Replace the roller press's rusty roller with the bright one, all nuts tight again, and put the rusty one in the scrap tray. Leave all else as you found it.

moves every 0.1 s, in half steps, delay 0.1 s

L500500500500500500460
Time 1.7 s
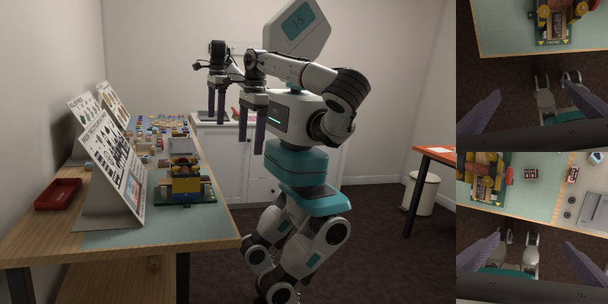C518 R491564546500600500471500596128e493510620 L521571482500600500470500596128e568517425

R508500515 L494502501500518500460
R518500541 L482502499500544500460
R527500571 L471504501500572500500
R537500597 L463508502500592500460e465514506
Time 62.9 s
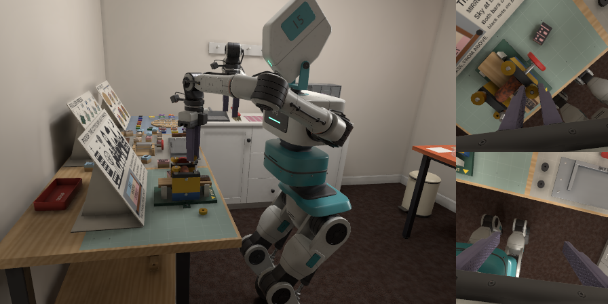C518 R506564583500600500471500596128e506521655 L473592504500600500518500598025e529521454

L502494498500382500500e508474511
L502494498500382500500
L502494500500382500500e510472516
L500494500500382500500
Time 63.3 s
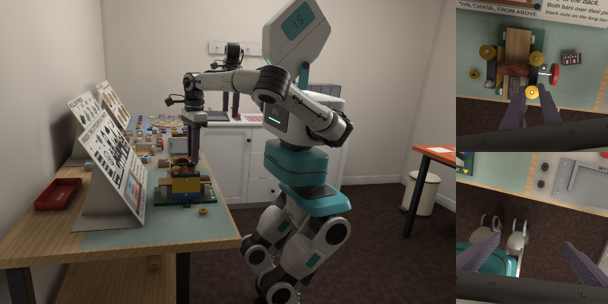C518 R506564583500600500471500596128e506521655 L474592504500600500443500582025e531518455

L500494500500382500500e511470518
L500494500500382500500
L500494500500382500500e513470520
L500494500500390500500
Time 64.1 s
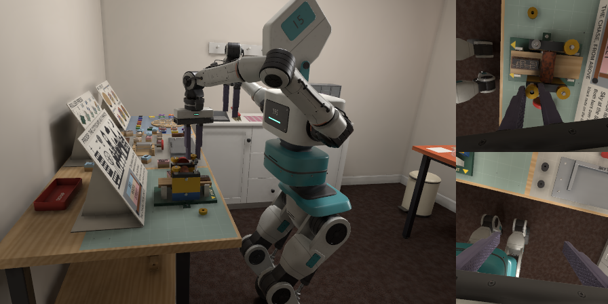C518 R506564583500600500471500596128e506521655 L474591504500600500410500455025e534508462

L502482500
L501462496500508500500
L498458477500540500500e510496485
L496468453500574500500e509508467
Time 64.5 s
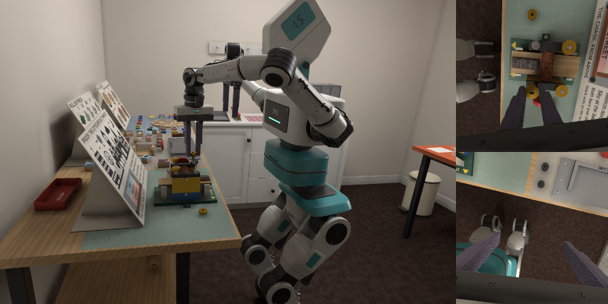C518 R506564583500600500471500596128e506521655 L474586504500600500409500458025e535508462

L492482426500594500500e510522449
L491494407500604500500e512532441
L490500401500608500500e514536441
L490502401498608500500e510536449
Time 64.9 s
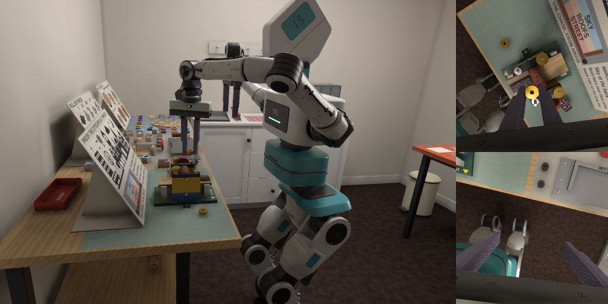C518 R506564583500600500471500596128e506521655 L472582489500600500403500522025e538512452

L492514410498608500500e509536455
L492530422498608500500e506540461
L494556438498608500500e503544466
L495578455498608500500e501548470
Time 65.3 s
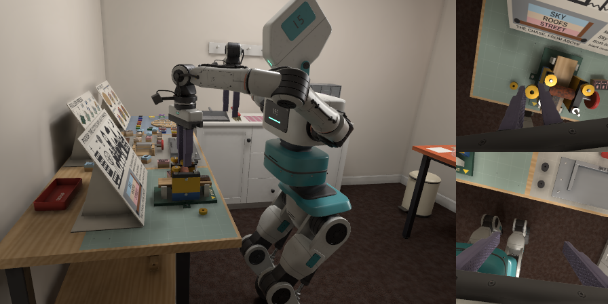C518 R506564583500600500471500596128e506521655 L470587467500600500459500591025e540523439

L496588463500608500500e499552471
L495588467500604500500e500550476
L496574473500586502500e499542482
L499554482500564502500e500528488
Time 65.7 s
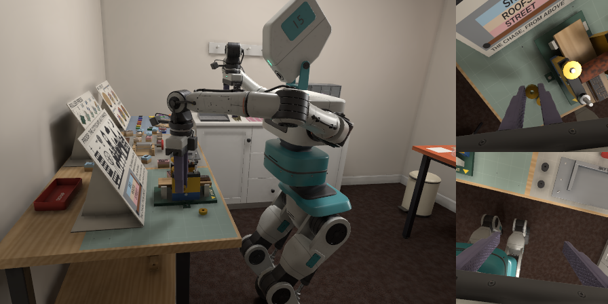C518 R506564583500600500471500596128e506521655 L469606459501600500535500594025e540534434

L499526492500534502500e501516492
L500508498500510500500e500506498
L500500500
hold
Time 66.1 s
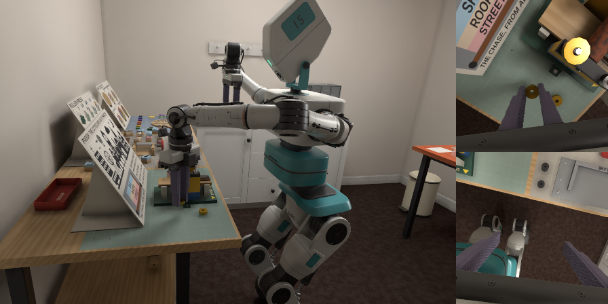C518 R506564583500600500471500596128e506521655 L469611458500600500555500584025e540536433

L500502500
L500524500
L498544500
L500548500
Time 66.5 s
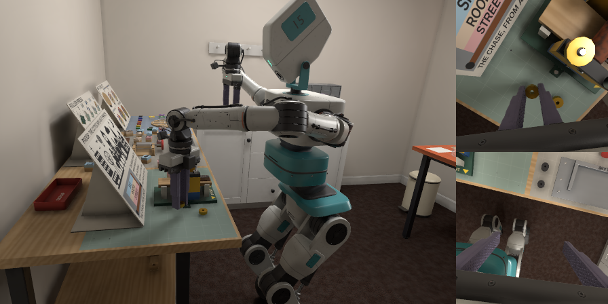C518 R506564583500600500471500596128e506521655 L469616457500600500555500584025e539538433

L500536500500500500517
L500518500
hold
L500500500
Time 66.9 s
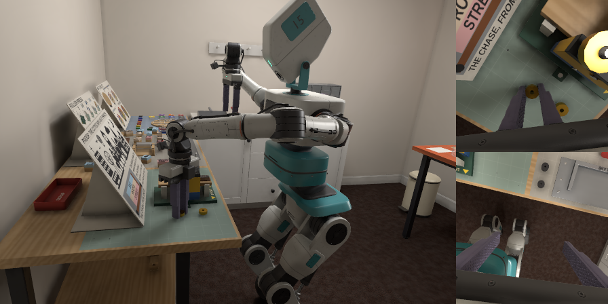C518 R506564583500600500471500596128e506521654 L469621458501600500555500584033e539540433

hold
hold
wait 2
L500474500500512500500
L500446502500530500500
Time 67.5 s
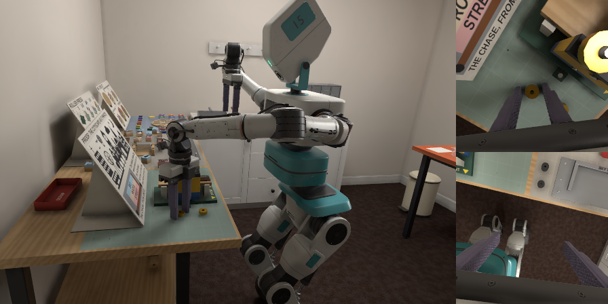C518 R506564583500600500471500596128e506521654 L469621457501600500556500583042e539540433

L499432506500560500500e505470505
L496430510500588500500e503470509
L496432512500602500500e498478510
L496438513500606500500e496484510
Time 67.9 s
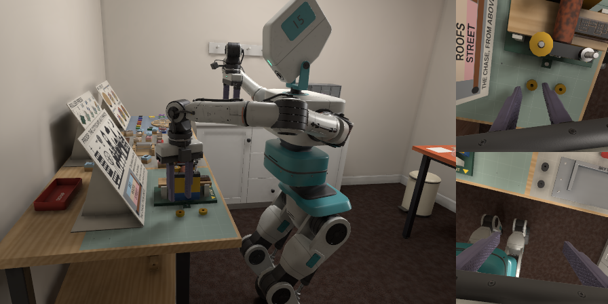C518 R506564583500600500471500596128e506521655 L469604459500600500594500535042e539534434

L495440515500606500500e494486511
L495442515500606500500e492488513
L495446515500606500500e492486515
L495450519500606500500e489486518
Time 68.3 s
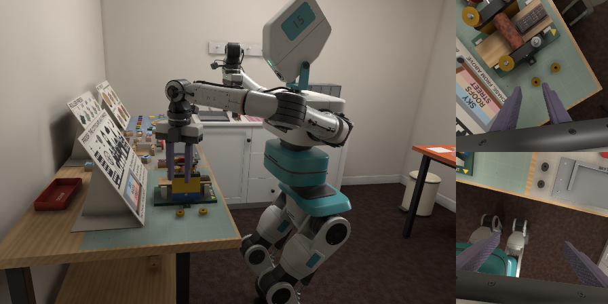C518 R506564583500600500471500596128e506521655 L468593462500600500594500466042e538532436

L491464531500606500500e484490522
L487478542500604500500e480496525
L485490552500604500500e475502528
L485498554500602500500e472502532
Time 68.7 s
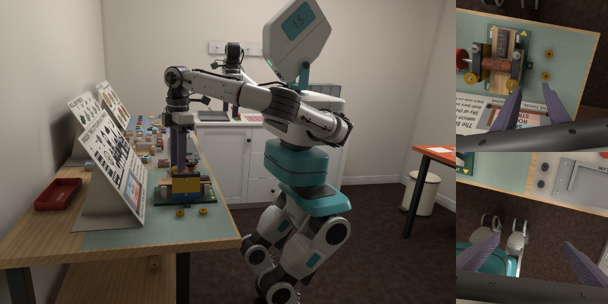C518 R506564583500600500471500596128e506521655 L465585471500600500532500405042e533530442

L486500546500584500500
L491500533500560502500
L495500517500532502500
hold
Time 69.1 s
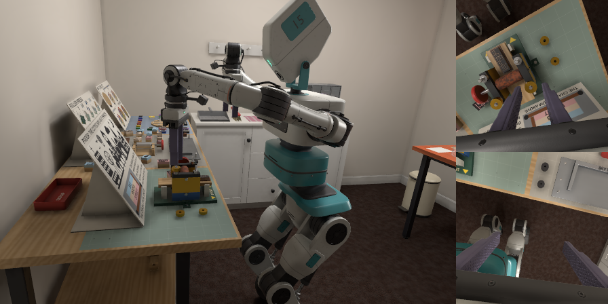C518 R506564583500600500471500596128e506521655 L463585479500600499485499401042e530531447

hold
hold
L500518500
L500534500
L500536498
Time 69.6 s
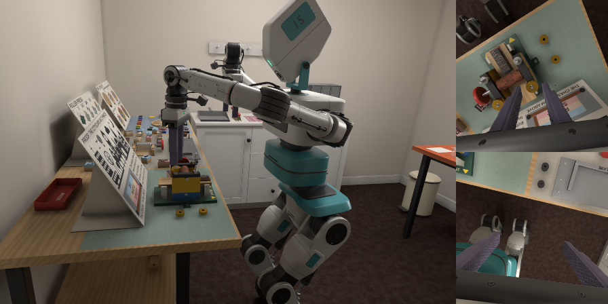C518 R506564583500600500471500596128e506521655 L463588479500600500485500401042e530532446

L500526498500500500460
L500514500500500500460
L500504500500500500460
hold
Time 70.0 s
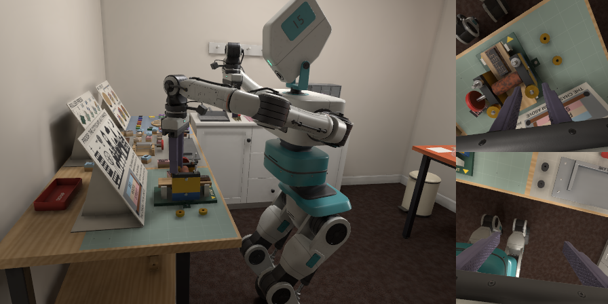C518 R506564583500600500471500596128e506521655 L463593479500600500485500401042e529534445

L500500500
L500500500500500500475
L500500500500494500500
L500500500500462500500
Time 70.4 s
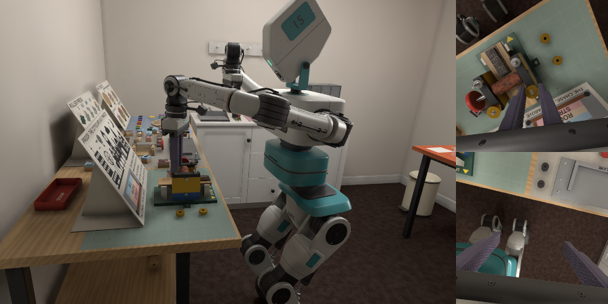C518 R506564583500600500471500596128e506521655 L463593479500600500485500401025e529534445

L500500500500432500500e502490502
L500500500500450500500
L500500500500482500500
hold
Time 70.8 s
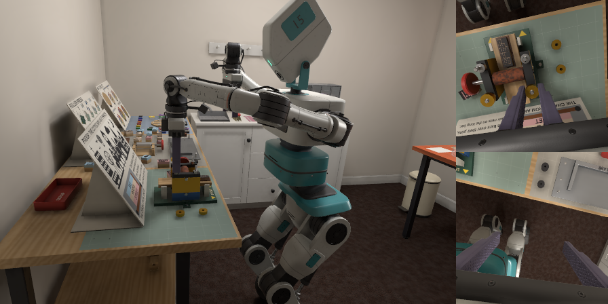C518 R506564583500600500471500596128e506521655 L463593479500600500518500402025e530533445

hold
hold
hold
L500500500500450500500
L500500500500400500500e502492502
